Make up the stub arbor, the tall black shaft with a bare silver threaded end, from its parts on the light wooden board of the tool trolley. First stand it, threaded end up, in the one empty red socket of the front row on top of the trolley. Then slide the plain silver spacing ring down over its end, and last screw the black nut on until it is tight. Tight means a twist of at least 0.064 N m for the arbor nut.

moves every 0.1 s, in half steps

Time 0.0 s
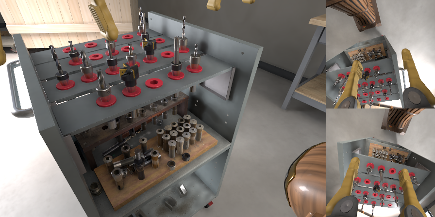C538 R538523370500600500417500444100e606458330 L471520304501600498417499444100e461464227

R503500495 L502500497
R497510493502500501500 L502498497
R488528486505502503495
R473554479509502504500
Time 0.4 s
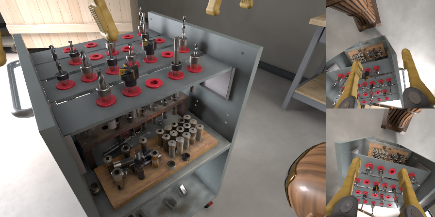C538 R536526369499600501417500444095e606458329 L471520304501600498417500444100e461464226

R462574471513504506496
R451592465514504508500
R446602462516506509496
R446606462517506510500e414522510
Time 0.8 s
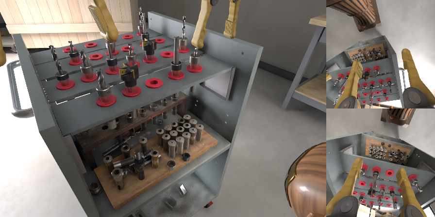C538 R528542364496599510416502446087e599457327 L471520304501600498417500444100e461464226

R446606459517506510496e408526506
R446606459516504512500e398532501
R446608459516504512496
R445606461516504512500
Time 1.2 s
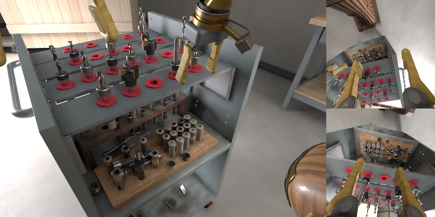C538 R518561357490597520414502449079e585459323 L471520304501600498417499444100e461464226

R444606458516504512500
R456582466513504509500e399552490
R475548477e448546525
Re495538563
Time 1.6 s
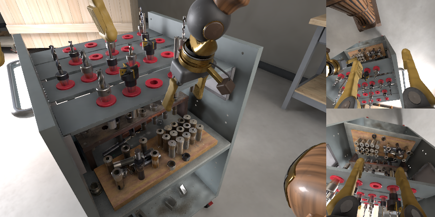C538 R511574352487595527413502451079e568464316 L471520304501600498417500444100e461464226

Re519536584
Re527540593
R502498497e529548597
R493514493503500502496e506554578
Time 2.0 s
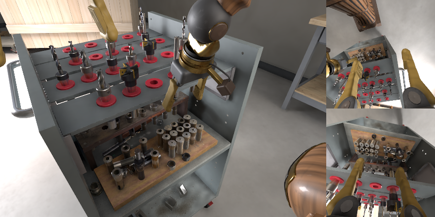C538 R511574352486595527413501451079e574466326 L471520304501600498417500444100e461464226

R477548481509502504500e452558532
R465566473511502505500e424560507
R473552476e445558522
R488522486e491556557
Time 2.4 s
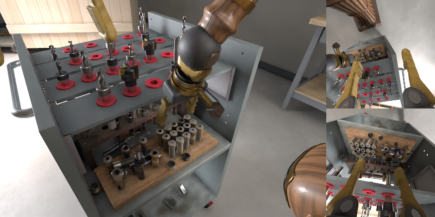C538 R506583349485594532412502452075e566472327 L470520304501600498417500444100e461464226

R501504496500502503496e518558582
R490524490505502503500e493566561
R470560476511504505496e444574519
R452592464514504508500e404586483
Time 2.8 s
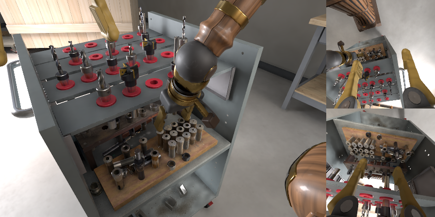C538 R503589348483592535411502454067e566479335 L471520304501600498417499444100e461464226

R446604459517504510496e401604484
R444606458516504512500e419628506
R447608457516504512497e437654526
R447604460517506510500e452668530
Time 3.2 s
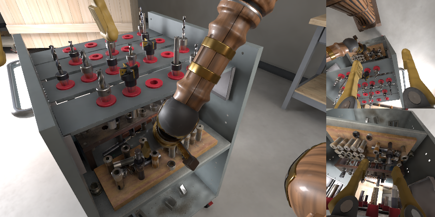C538 R493608341479587544410501456060e551497332 L471520304501600498417500444100e461464226

R451600462516504509500e463668521
R460584467514504508500e476656513
R470568474510502507500e485628504
R481542482507502505500e494590501
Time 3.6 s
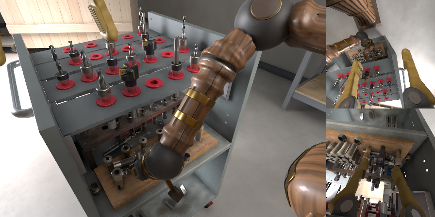C538 R486622336477583551409500459060e545521334 L471520304501600498417500444100e461464226

R493520490505500503497
R499504494502500501500
hold
hold
hold
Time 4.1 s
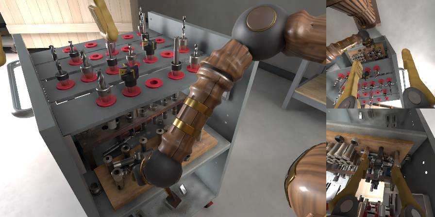C538 R485624335476582552409500459057e545526334 L471520304501600498417500444100e461464226

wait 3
R504498498
R505498496
hold
hold
R504498498
hold
hold
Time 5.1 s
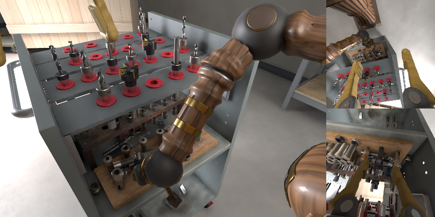C538 R485624335476582552409500459057e545526334 L471520304501600498417500444100e461464226

R497504510506500502500e504532505
R487514528511500505500e507550507
R480530549517500507500e504566501
R472538564522500511500e505582496
